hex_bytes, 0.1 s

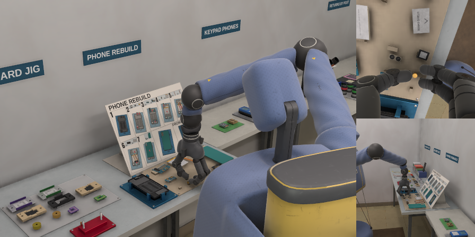R 53 917 1519, 0 100 1, 80 0 -60, 13, tips 0 -19 158, 15 17 160, -15 17 160. Base. Camera 935, 0 40 92, 100 -1 0

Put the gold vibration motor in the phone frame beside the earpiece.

8087FF81F800800800EA7800800800800800800800800800800800800
